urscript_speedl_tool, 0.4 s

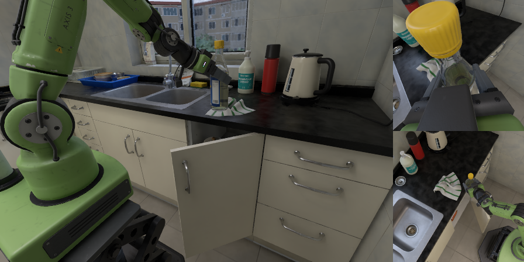R 81 124 665, 75 56 35, 42 0 -91, 69. Camera 1122, -2 45 90, 100 6 0

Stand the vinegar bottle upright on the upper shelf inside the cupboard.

speedl(in_tool([-0.163, -0.093, -0.051, -0.04, -0.01, 0.01]), a=5)
rq_move(95)
